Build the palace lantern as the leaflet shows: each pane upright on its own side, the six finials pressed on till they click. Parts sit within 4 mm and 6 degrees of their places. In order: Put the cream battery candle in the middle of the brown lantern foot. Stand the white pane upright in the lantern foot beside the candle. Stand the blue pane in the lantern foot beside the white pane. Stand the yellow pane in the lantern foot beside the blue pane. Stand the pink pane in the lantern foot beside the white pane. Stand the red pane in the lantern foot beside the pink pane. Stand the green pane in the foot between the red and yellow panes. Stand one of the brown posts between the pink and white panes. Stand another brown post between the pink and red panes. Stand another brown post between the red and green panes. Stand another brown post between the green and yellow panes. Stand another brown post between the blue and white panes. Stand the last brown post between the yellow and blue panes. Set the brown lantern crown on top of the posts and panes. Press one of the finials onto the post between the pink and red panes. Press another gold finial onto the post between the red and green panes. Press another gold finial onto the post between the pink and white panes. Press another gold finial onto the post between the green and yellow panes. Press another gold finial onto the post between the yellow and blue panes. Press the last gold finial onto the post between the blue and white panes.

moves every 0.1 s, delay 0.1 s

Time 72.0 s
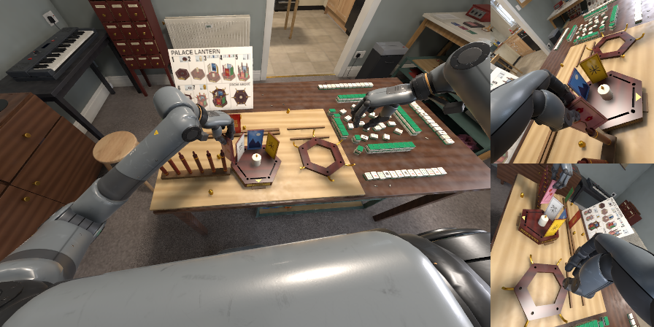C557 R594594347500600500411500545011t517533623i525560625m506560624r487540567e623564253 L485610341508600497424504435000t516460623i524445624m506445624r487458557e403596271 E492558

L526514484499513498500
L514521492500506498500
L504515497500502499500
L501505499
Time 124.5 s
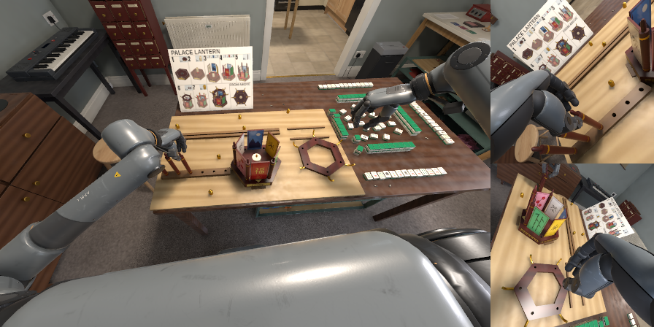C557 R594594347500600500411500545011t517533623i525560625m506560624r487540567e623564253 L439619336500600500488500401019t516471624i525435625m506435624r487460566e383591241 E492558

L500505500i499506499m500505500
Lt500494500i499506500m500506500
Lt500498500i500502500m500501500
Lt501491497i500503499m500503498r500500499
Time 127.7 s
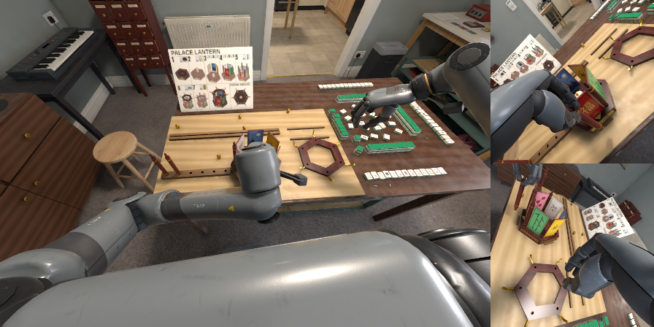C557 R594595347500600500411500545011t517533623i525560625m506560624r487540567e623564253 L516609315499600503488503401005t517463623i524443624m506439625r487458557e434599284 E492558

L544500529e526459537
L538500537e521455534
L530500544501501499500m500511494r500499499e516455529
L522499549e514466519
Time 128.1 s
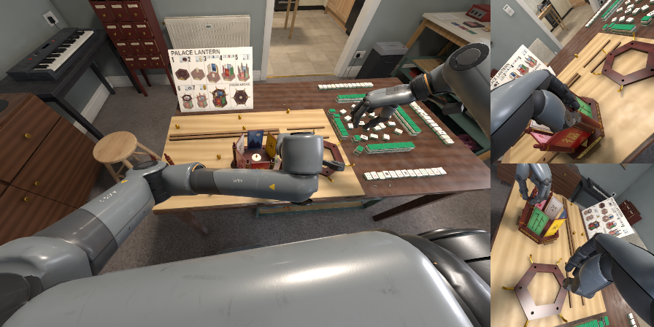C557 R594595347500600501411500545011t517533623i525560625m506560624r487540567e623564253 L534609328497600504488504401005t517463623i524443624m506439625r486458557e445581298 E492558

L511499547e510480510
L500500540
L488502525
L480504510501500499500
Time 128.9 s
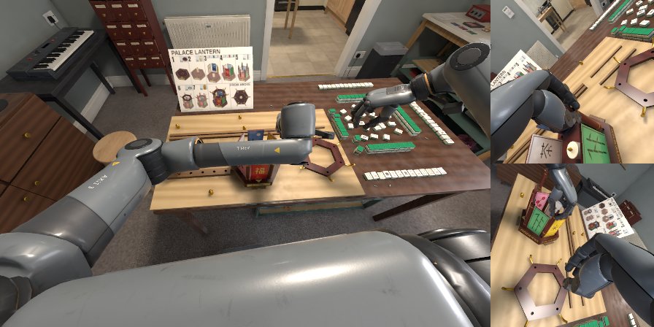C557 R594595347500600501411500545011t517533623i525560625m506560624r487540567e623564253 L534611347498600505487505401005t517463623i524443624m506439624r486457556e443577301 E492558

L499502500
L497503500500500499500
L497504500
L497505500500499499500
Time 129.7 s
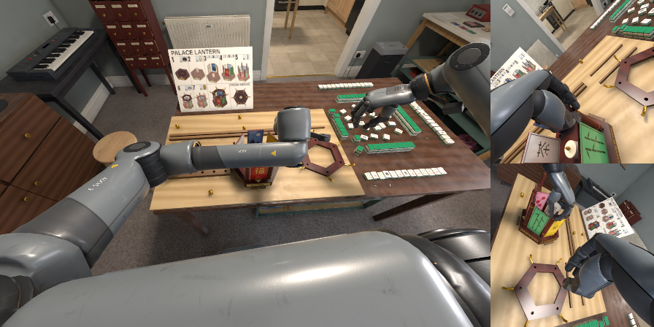C557 R594595347500600500411500545011t517533623i525560625m506560624r487540567e623564253 L532614347500600505488505401005t517463623i524443624m506439624r486457556e441579300 E492558

hold
hold
hold
L500501500t500491497i500504499m500506498
Lt500499500i500501500m500501500
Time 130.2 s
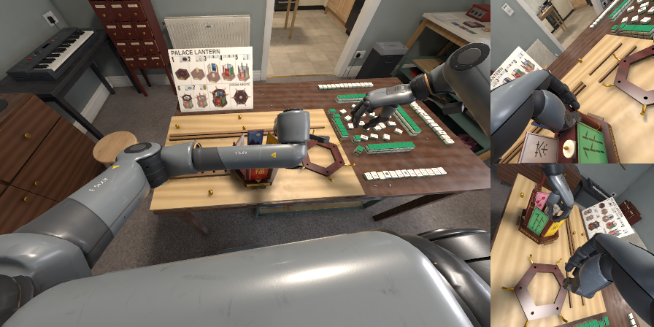C557 R594595347500600500411500545011t517533623i525560625m506560624r487540567e623564253 L532615347500600505488505401005t517463623i524443624m506439624r486457556e441579300 E492558

Lt500501500i500499500m500499500
Lt500501500i500498500m500499500
Lt500502499m500498499
L500498499t500502500i500497500m500498500
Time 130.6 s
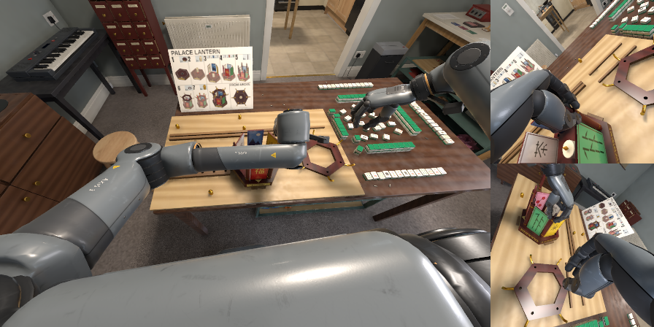C557 R594595347500600500411500545011t517533623i525560625m506560624r487540567e623564253 L532615347500600505488505401010t517465624i525441625m506437625r486457556e441579300 E492558

L500485499t500503500i500497500m500497500
L497471499500501500500t500503500i500497500m500498500r500501502e497488506
L485466498499505500500m500501500r500501505
L471470497499509500500t500503500i500498500m500501500r500501505
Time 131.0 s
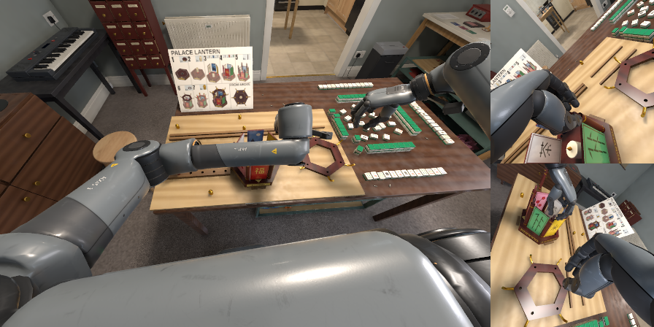C557 R594595347500600500411500545011t517533623i525560625m506560624r487540567e623564253 L531607347500600505487505401016t517469623i525438625m506434625r486457557e438575301 E492558

L457482495499511500500i500498500r500501505
L448494494499511500500r500501505
L444500493499510501500r500501504e442501480
L444501493499510501500r500501503e443498475
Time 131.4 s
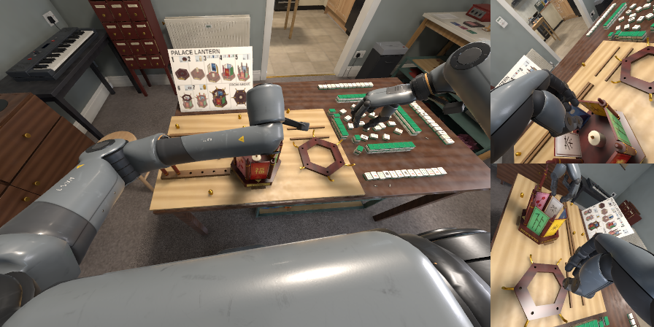C557 R594595347500600501411500545011t517533623i525560625m506560624r487540567e623564253 L513601345501600504471504404019t517471623i525436625m506436625r487459564e416576296 E492558

L445501493499511501500e445495471
L445501493499511500500
L444500493499510500500
L444500493499510501500
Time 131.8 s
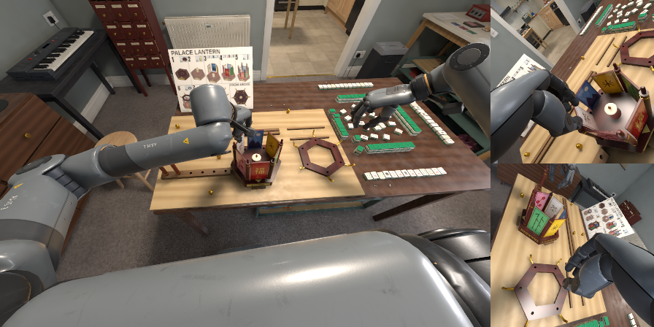C557 R594595347500600500411499545011t517533623i525560625m506560624r487540567e623564253 L489601342501600504457504410019t517471623i525436625m506436625r487460566e393573281 E492558

L445500494499510501500
L445501494499510501500
L445501493499510501500
L445500493498511500500
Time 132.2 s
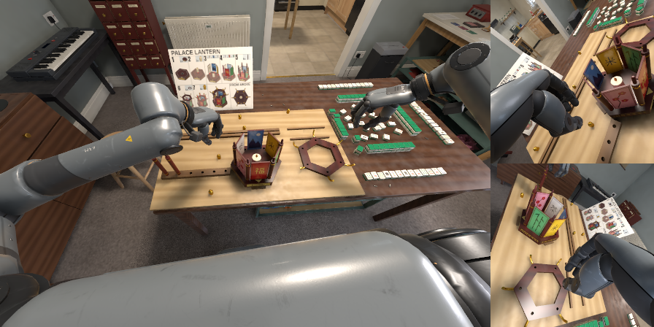C557 R594595347500600500411499545011t517533623i525560625m506560624r487540567e623564253 L465601339500600503443502418019t517471623i525436625m506436625r487460566e377564262 E492558

L445500494498511500500
L444500494499510501500
L444502493499510501500
L448506494499511500500
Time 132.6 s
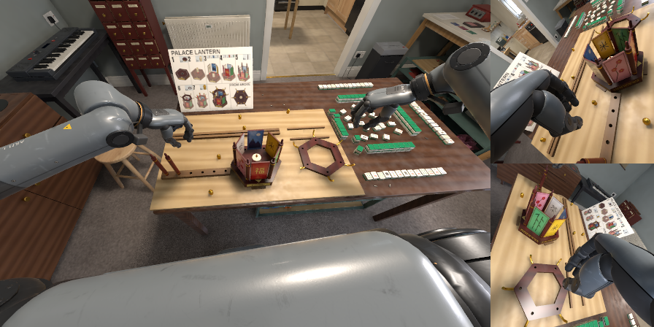C557 R594595347500600501411499545011t517533623i525560625m506560624r487540567e623564253 L441601336500600502431501428019t517471623i525436625m506436625r487460566e370550245 E492558

L462516496499510500500
L479524498499509501500e499501498
L491518499
L498506500
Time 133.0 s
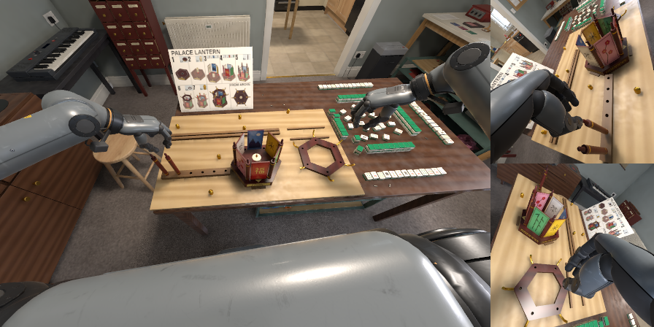C557 R594595347500600501411500545011t517533623i525560625m506560624r487540567e623564253 L427608335500600501421500438019t517471623i525436625m506436625r487460566e369547241 E492558

L500501499500500500500
hold
hold
L500508501499500500500
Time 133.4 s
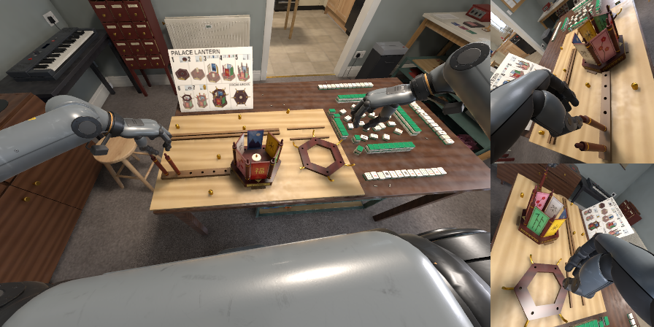C557 R594595347500600501411500545011t517533623i525560625m506560624r487540567e623564253 L427609334500600501421500438019t517471623i525436625m506436625r487460566e369547241 E492558

L500516502
L500521502
L500522501
L500519501
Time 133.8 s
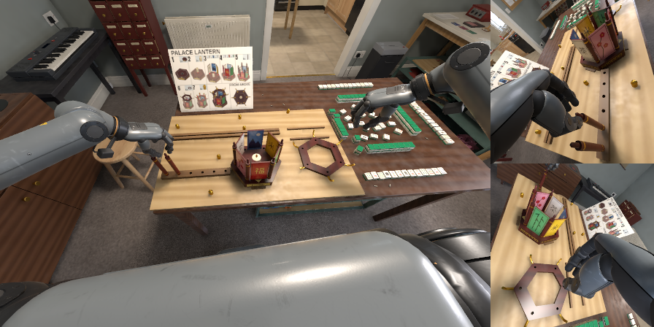C557 R594595347500600500411500545011t517533623i525560625m506560624r487540567e623564253 L427616335500600499421500438019t517471623i525436625m506436625r487460566e370552243 E492558

L500515500500500500500t500498500i500503500m500503500
L500509500t500495500i500505500m500505500
L500505500i500505500m500506500
Lt500496500i499505500m500506500
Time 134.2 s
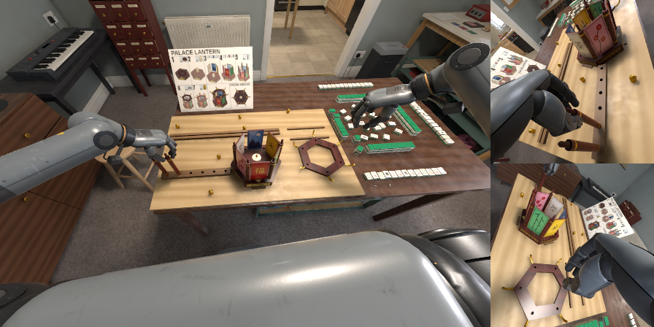C557 R594595347500600501411500545011t517533623i525560625m506560624r487540567e623564253 L427621335500600500421500438012t517468623i525439625m506439625r487460566e370555243 E492558

Lt500501500i499505500m500506500
Lt501496499i500502499m500502499
Lt501487496i500504498m500504497r500500498
Lt502479493i500506497m500506496r500500497
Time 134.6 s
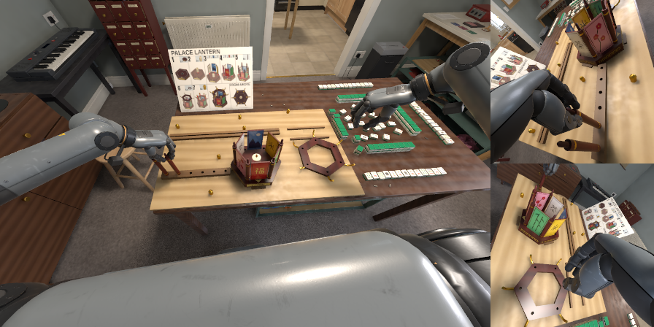C557 R594595347500600501411500545011t517533623i525560625m506560624r487540567e623564253 L427622335500600500421500438009t517468624i524442625m506443625r487460566e370555243 E492558

L500498500i499508497m500508496r500500497
L500491500t502482494i499510497m500509496r500500497
L500483500r500500497
L500478499r500500497
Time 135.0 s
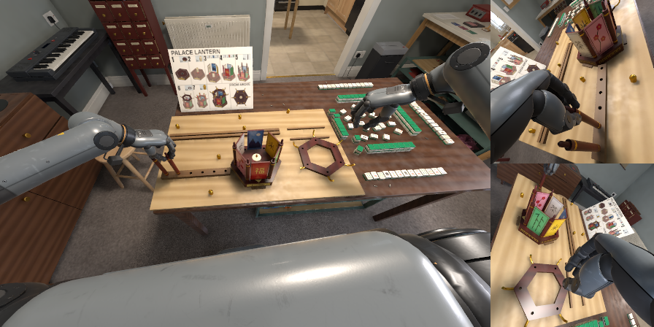C557 R594595347500600500411500545011t517533623i525560625m506560624r487540567e623564253 L427619335500600500421500438006t517465623i525442625m506442625r487460562e370553243 E492558

L500476499r500500497
L500484500
Lr500499498
hold
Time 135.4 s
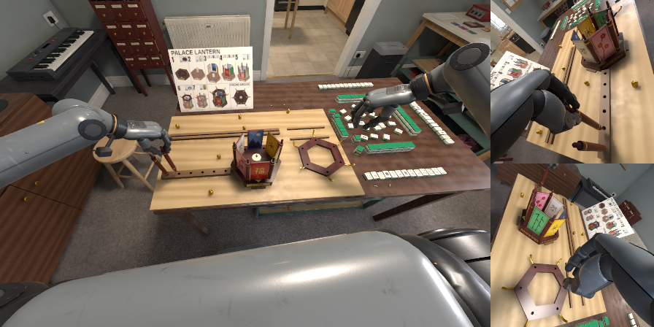C557 R594595347500600501411500545011t517533623i525560625m506560624r487540567e623564253 L427611335500600500421500438006t517465623i524442625m506442625r487460559e369550242 E492558

hold
L513499507500505500500r500499499
L527498515500510500500
L538498522500513499500
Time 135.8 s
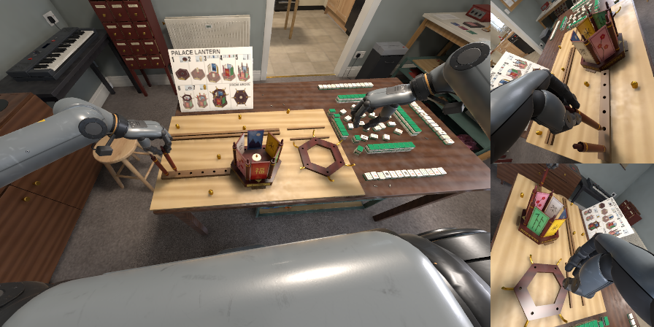C557 R594594347500600501411500545011t517533623i525560625m506560624r487540567e623564253 L431611337500600500418500442006t517465623i524442625m506442625r487458557e371555248 E492558

L545498526500515499500
L548498527500516499500
L548497527500516499500e528515551
L547497526500517500500
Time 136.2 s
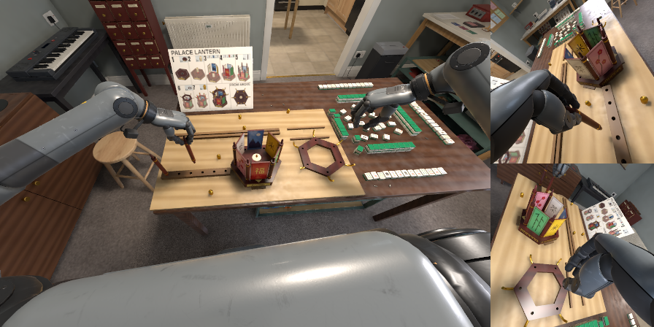C557 R594595347500600500411500545011t517533623i525560625m506560624r487540567e623564253 L450611348502600499407501462006t517465623i524442625m506442625r487458557e381565269 E492558

L547497526500517500500
L548497526501516499500
L547497527501516499500
L547497527500516499500
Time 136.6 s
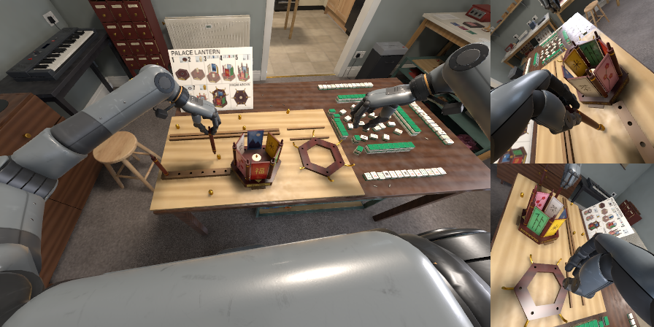C557 R594595347500600501411500545011t517533623i525560625m506560624r487540567e623564253 L470610359502600498401502486006t517465623i524442625m506442625r487458557e398568289 E492558

L547497525500516499500
L543499519501514499500
L537500510501511499500
L526502497501506499500
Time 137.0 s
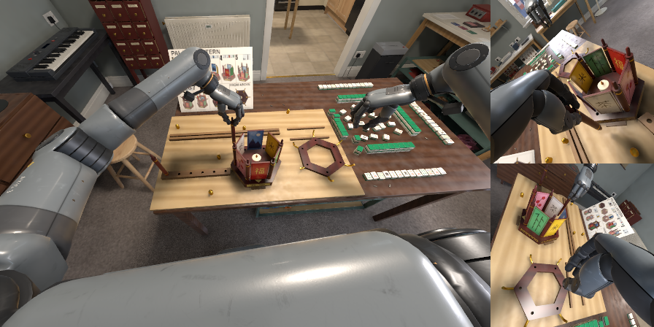C557 R594595347500600500411500545011t517533623i525560625m506560624r487540567e622564253 L489610368503600497400503509006t517465623i524442625m506442625r487458557e419566301 E492558

L517504488
L508503489
hold
hold
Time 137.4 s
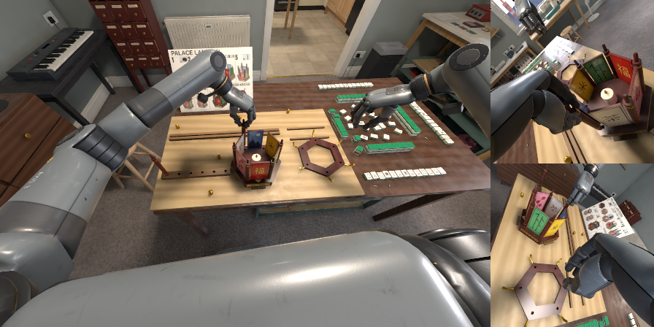C557 R594595347500600501411500545011t517533623i525560625m506560624r487540567e623564253 L496611365503600498401504512006t517465623i524442625m506442625r487458557e420567301 E492558

hold
L501502500
L501503498
L501504497e498498501
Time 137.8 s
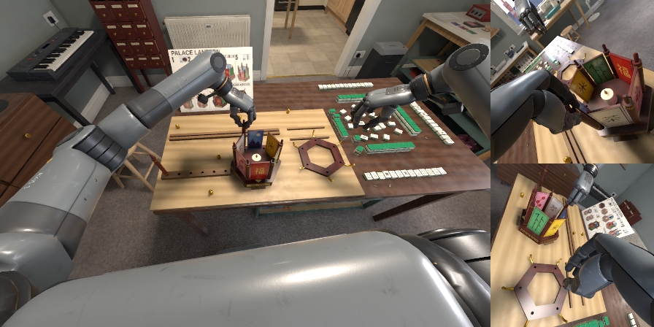C557 R594595347500600500411500545011t517533623i525560625m506560624r487540567e623564253 L496611365504600497401504512006t517465623i524442625m506442625r487458557e420568301 E492558

L502504498e499498501
L501504499
L501505499
L500506500
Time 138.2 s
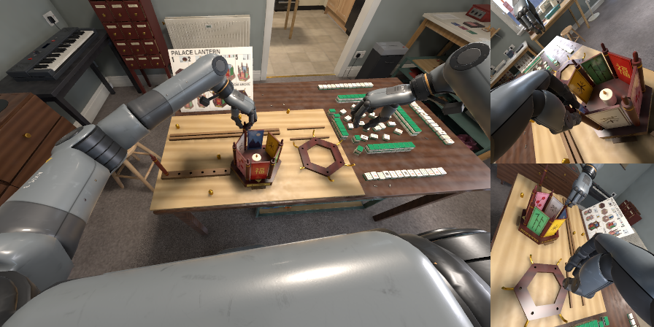C557 R594595347500600500411500545011t517533623i525560625m506560624r487540567e623564253 L497613364504600497401504512006t517465623i524442625m506442625r487458557e420568301 E492558

L500505500
L499503500
hold
hold
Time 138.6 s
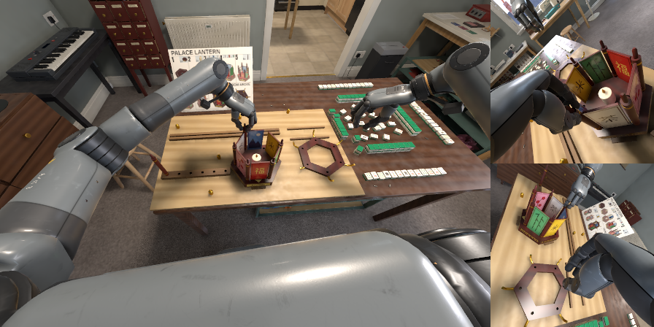C557 R594595347500600501411500545011t517533623i525560625m506560624r487540567e623564253 L497615364504600497401504512006t517465623i524442625m506442625r487458557e420568300 E492558

hold
L500500500t500491497i500505498m500504498
L500501500t500501500i500501500m500501500
Li500499500m500499500
Lt500501500i500498500m500498500
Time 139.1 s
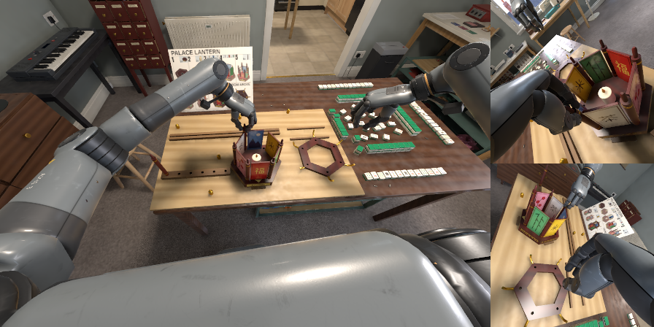C557 R594595347500600500411500545011t517533623i525560625m506560624r487540567e623564253 L497615364504600497401504512009t517467623i525441625m506442625r487458557e420568300 E492558

Lt500501500i500498500m500498500
L500498500t500502500i500497500m500497500
L500486500t500503500i500497500m500497500
L499473499500499500500t500502500i500497500m500497500r500501502
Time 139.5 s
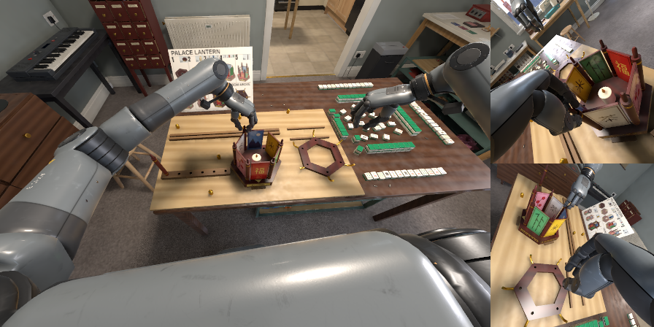C557 R594595347500600500411500545011t517533623i525560625m506560624r487540567e623564253 L497613364504600497401504512015t517469623i525438625m506438625r487458557e420568301 E492558

L492467496500494500500r500501505
L483469492500489501500t500501500m500498500r500501505
L468481488499485501500r500501506
L457493484499484500500r500501505
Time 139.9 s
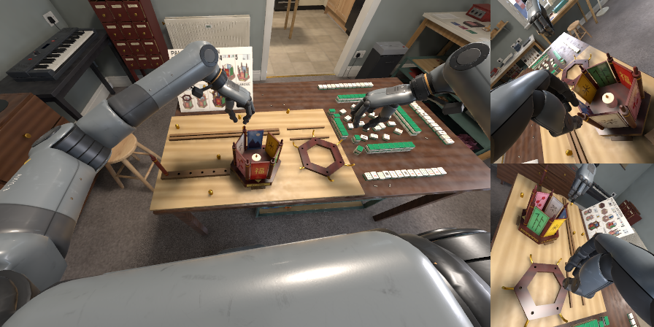C557 R594595347500600500411499545011t517533623i525560625m506560624r487540567e622564253 L489601362503600498400503498018t517470623i525436625m506435625r487459563e409565297 E492558

L451500482500484500500e451500466
L451500481500484500500
L452500481499483501500
L453500481499483501500
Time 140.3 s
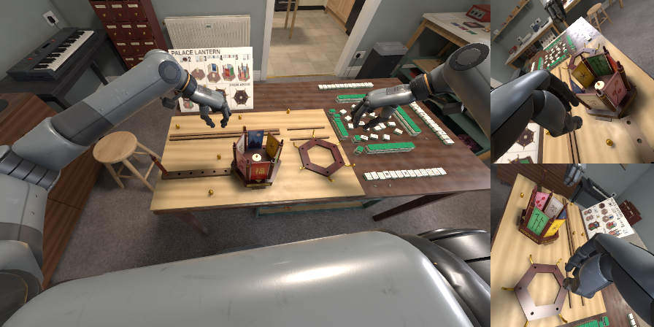C557 R594595347500600500411500545011t517533623i525560625m506560624r487540567e623564253 L469601354502600499404502473018t517471623i525436625m506435625r487460566e389564281 E492558

L452500482500484500500
L452501482500484501500
L452503482499484501500
L452504481499484501500e478480455
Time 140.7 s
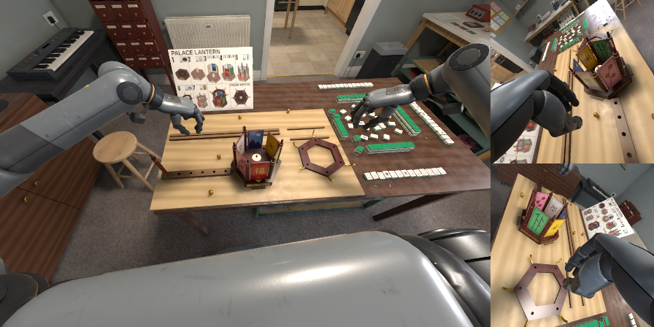C557 R594595347500600500411500545011t517533623i525560625m506560624r487540567e623564253 L448601346502600500413501450018t517471623i525436625m506435625r487460566e376560262 E492558

L452507481500484501500e482475455
L453509482500484501500e486472455
L454511483499484500500
L455512483499484500500
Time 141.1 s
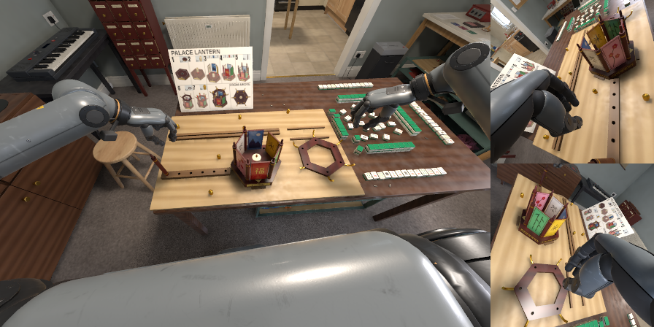C557 R594595347500600501411499545011t517533623i525560625m506560624r487540567e623564253 L427605338501600500428501431019t516471623i525436625m506435625r487460566e370548243 E492558

L462512485500486501500
L471510489500490501500
L484505494500495500500
hold
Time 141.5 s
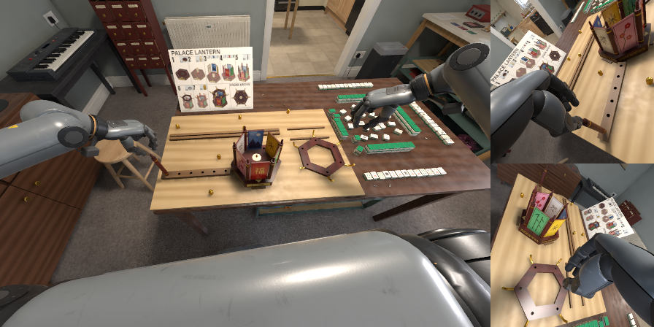C557 R594595347500600501411500545011t517533623i525560625m506560624r487540567e623564253 L415608333501600500439501420019t516471623i525436625m506435625r487460566e370538234 E492558

hold
hold
L500509501499500501500
L500517502
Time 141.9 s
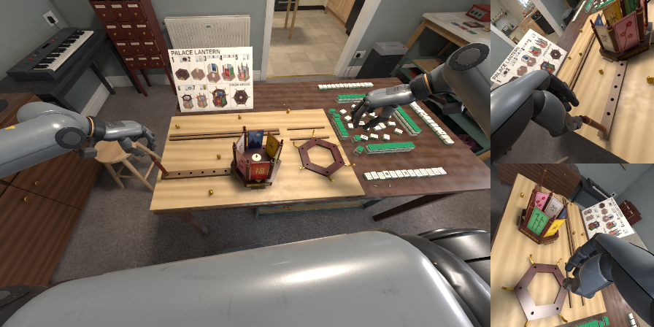C557 R594595347500600501411500545011t517533623i525560625m506560624r487540567e623564253 L414610334500600500440500420019t516471623i525436625m506435625r487460566e369539234 E492558

L500522503
L500523502
L500521500
L500515499t500498500i500504499m500504499
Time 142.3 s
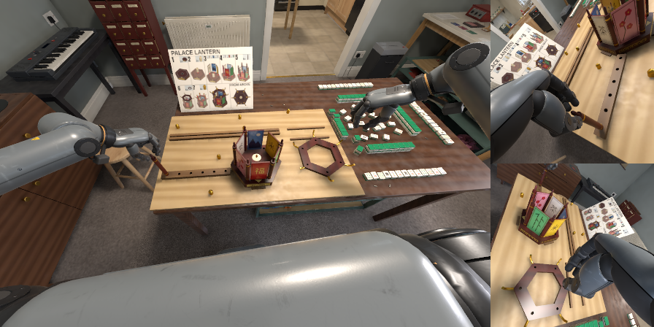C557 R594595347500600500411500545011t517533623i525560625m506560624r487540567e623564253 L415619334500600499439499420019t516471623i525436625m506435625r487460566e369546236 E492558

L500509500t500496500i499507499m500506499
L500504501t500496500
L500502500t500496500i500504500m500504500
Lt500501500i500500501m500499500
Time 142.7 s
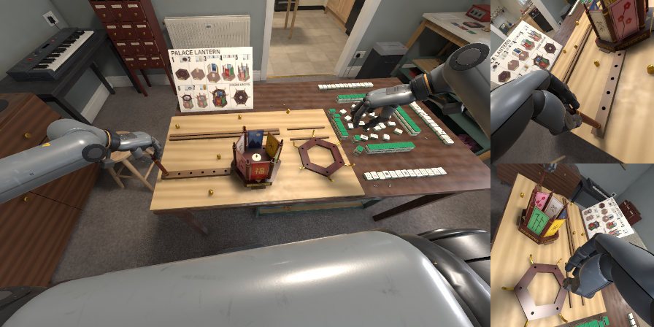C557 R594595347500600500411500545011t517533623i525560625m506560624r487540567e623564253 L415622334500600499439499420010t516468624i524442625m506441625r487460566e369548236 E492558

Lt501493498i500502499m500502499r500500499
Lt502486495i500506497m500506497r500500497
Lt502481493i499509496m500509496
L500498500t502483494r500500497
L500491500m500509496r500500497
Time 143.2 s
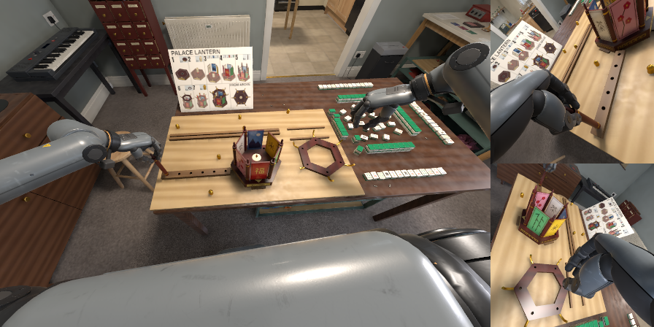C557 R594595347500600500411500545011t517533623i525560625m506560624r487540567e623564253 L415622334500600499440499420006t517465622i524443624m506441624r487460564e369548236 E492558

L500483500r500500497
L500477500r500500497
L500476500r500500497
L500485500
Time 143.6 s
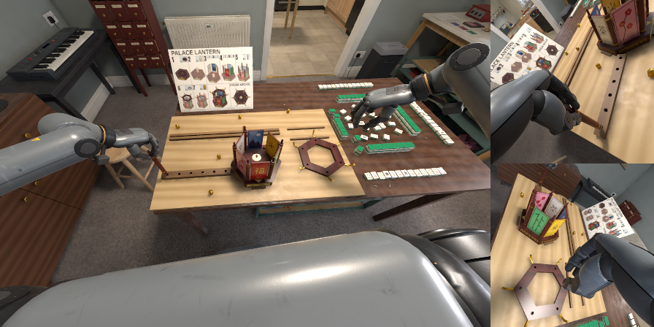C557 R594595347500600500411500545011t517533623i525560625m506560624r487540567e623564253 L414614334500600499440499420006t517465623i524443624m506441624r487460560e369543235 E492558

L500495500
Lr500499499
hold
hold
Lt501484494r500499499
